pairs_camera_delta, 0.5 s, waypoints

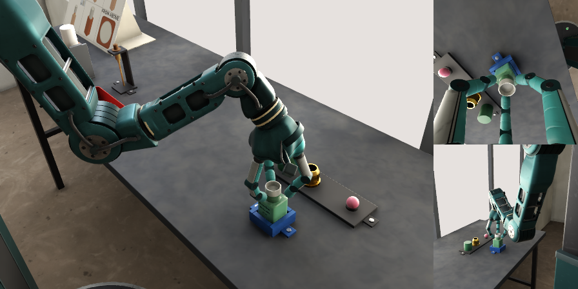R 110 82 833, 5 79 61, -92 -20 34, 42, tips 0 -28 152, 26 15 152, -26 15 152. Base. Camera 667, -6 -80 -60

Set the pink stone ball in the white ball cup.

position x=+0 y=-9 z=-7 grip=+11 thumb thumb_x=+0 thumb_y=-6 thumb_z=+0 index index_x=+4 index_y=+2 index_z=+0 middle middle_x=-4 middle_y=+2 middle_z=+0 | base forward=+0 left=+0 turn_left=+0.0
